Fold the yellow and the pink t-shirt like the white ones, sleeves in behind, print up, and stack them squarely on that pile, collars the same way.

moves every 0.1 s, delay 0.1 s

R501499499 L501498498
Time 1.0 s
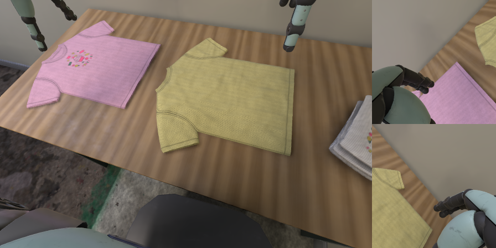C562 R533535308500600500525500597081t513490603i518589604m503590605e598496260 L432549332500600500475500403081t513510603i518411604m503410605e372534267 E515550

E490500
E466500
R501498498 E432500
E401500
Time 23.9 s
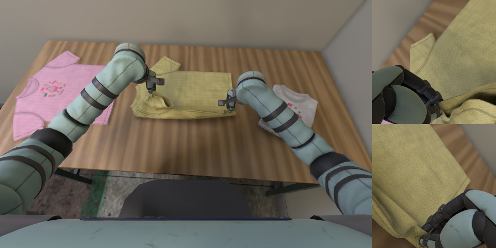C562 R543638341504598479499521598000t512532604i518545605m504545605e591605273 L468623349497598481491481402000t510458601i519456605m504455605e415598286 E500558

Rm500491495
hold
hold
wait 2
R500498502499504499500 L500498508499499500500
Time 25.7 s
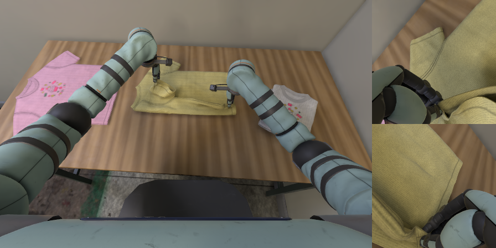C562 R544641349502595470527528592000t511532604i517545605m503545605e581604281 L470631370497595470501470405000t510458601i519456605m504455605e430588299 E500558

R500503503498507498500 L500512509498498501500
R500504503498507499500 L501512508498498501500
R501504502498506499500 L501512507499497500500
R501504501498506499500 L501513505499497500500
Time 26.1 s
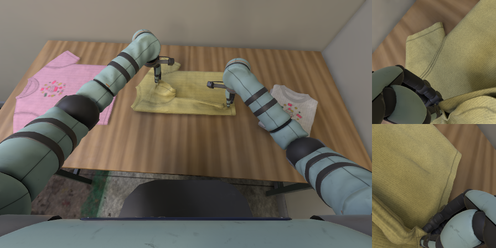C562 R544643350500594466538531587000t511532604i517545605m503545605e577604283 L470637375497594467504467406000t510458601i519456605m504455605e436585302 E500558

R500504501498507499500 L500513504498498501500
R499504500498507498500 L500514502498498501500
R500503499498506498500 L500512501498498501500
R500501499499504499500 L499506499
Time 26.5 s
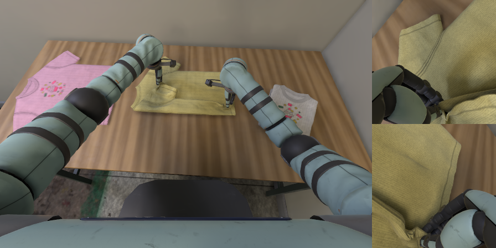C562 R544645351498593463547533582000t511532604i517545605m503545605e574604284 L470644377498593463508464407000t510458601i519456605m504455605e443581304 E500558

L500501498
hold
hold
hold
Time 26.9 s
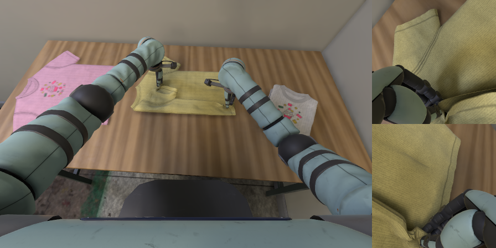C562 R544646351498593462550534580000t511532604i517544605m503545605e573604285 L470646378497593462509463408000t510458601i519456605m504455605e446580305 E500558

hold
L499497497
hold
hold
hold
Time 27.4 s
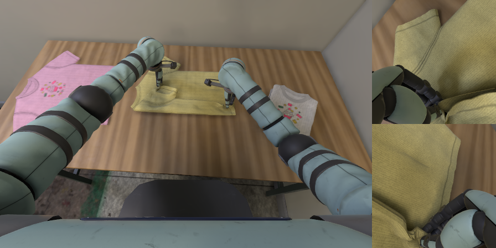C562 R544646351498593462550534580000t511532604i517544605m503545605e573604285 L470646377497593462509463408000t510458601i519456605m504455605e445581305 E500558

hold
R500498497 L500498495
R499498495 L500497493
R499498493 L499497491
R499498491 L499497489
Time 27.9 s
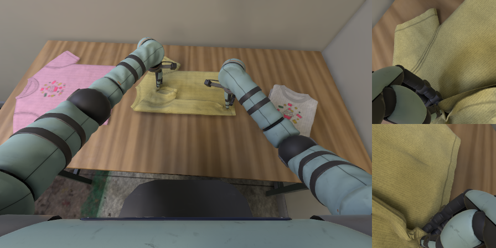C562 R544646350498593462550533580000t511532604i517544605m503545605e573604284 L470645376497593463509463408000t510458601i519456605m504455605e443582304 E500558

R500497492 L499497490
R500497494i500483492 L499497493
R500498497501500501500t504521491i500488495m500494497 L500497497501500500500t505490495i498511495m500506497
R500497500502500501500t503508497i501497498m500500499 L500497499502500500500t503502501i499502499m500500499
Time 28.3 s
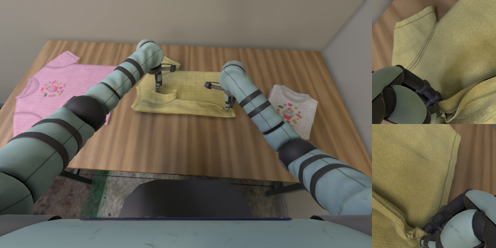C562 R544646347498593463550533580000t511532604i516545605m503545605e573606282 L470645373497593463509463408000t510458601i519456605m504455605e439586302 E500558

R500496501502499500500t502497500i501505500m500505500 L500497500502500499500t503513503i499495500m499495500
R500496501503499500500m500503501 L500496501502501499500t503513504i499495501m499497500
R499496501503500500500t501493501i500509501m500507501 L500496501503501500500t504519504i499491500m499494500
R500497501502500500500t500496501i500505501m500504501 L500496501503500500500t502510502i499495500m500497500
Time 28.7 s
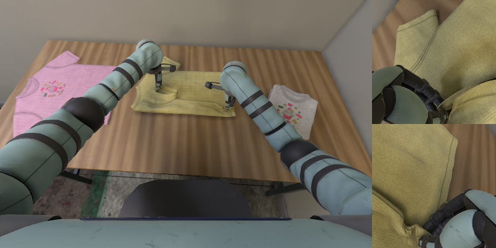C562 R544645348497594466549531582006t513530604i518549605m503549605e575606281 L470644374498594466508466406005t512469604i518451605m503451605e438587301 E500558

R500497502503499500500t500494500i500506500m500506500 L499496501503500500500t500507500i500494500m500494500
R500496502503499500500t500498500i500501500m500502500 L500496501503501500500t500501500i500498500m500497500
R500496501502499500500t500494500i500505500m500505500 L500497501502501499500t500503500i500495500m500494500
R500496501503500500500t500498500i500501500m500502500 L500497501502501499500t500502500i500498500m500497500
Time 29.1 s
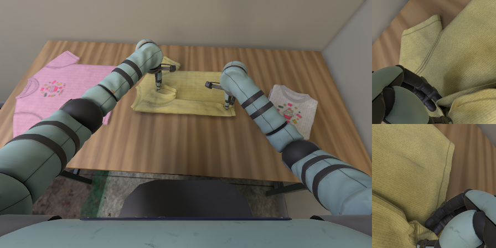C562 R544644349498595470548528583017t513525605i518555605m503555605e576606281 L470643375498595470507470405019t513477605i517445605m503445605e437587301 E500558

R500496501503500500500t500494500i500505500m500506500 L500496501503500500500t500505500i500495500m500495500
R500496501503499499500i500504500 L500496501503500500500
R500495501m500503500 L500495500503501500500
R500494501503500500500 L499493500503501500500
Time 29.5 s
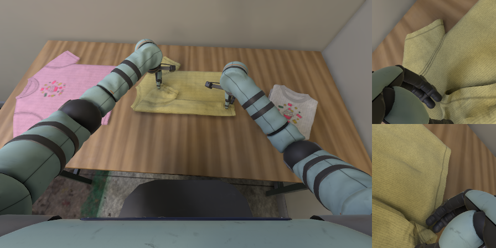C562 R544643350499596474547524585028t512519605i518560605m503560606e576606281 L470642376498596474507474404028t513481605i517440605m503440605e436588300 E500558

R500490502505499500500e507497502 L499490502504501499500
R500487503506498500500 L500487503506501499500
R500484504507498500500 L501484503507502499500
R501482504508498500500 L500482504508502499500
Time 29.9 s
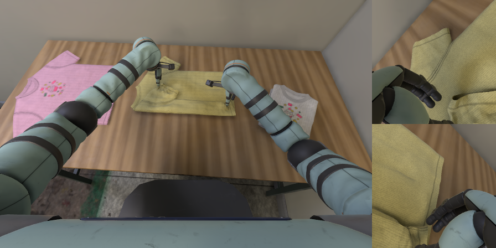C562 R544639352499598481546517587030t512518605i518561605m503561606e579605281 L470638378498598481505481402030t513482605i517440605m503440605e433589300 E500558

R501482504508498500500 L500482504508502499500
R500483505508499500500 L500483504508502499500
R500484504508499500500 L500484504508501499500
R500486503507498500500 L500486503507501499500
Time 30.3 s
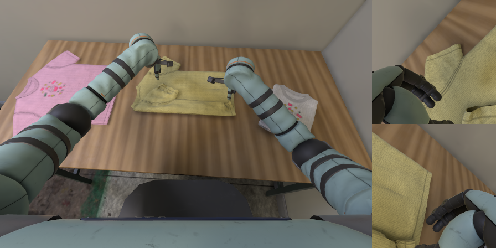C562 R544633355499600491544508589030t512518605i518561605m503561606e581604281 L470632380499600491502491400030t513482605i517440605m503440605e429589299 E500558

R500489502505498500500 L500489502505501499500e495496501
R500492501504499500500 L500492501503501500500e496496502
R500495500 L500495500
hold
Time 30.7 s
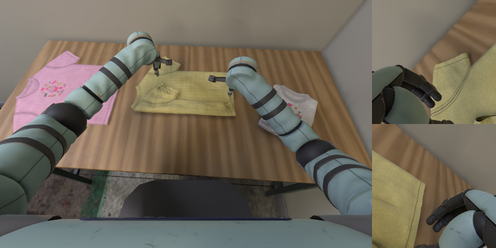C562 R544628357499600500542500591030t512518605i518561605m503561606e584603281 L470628382500600499500499400030t513482605i517440605m503440605e426589299 E500558

hold
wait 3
L500499499
L500499500
hold
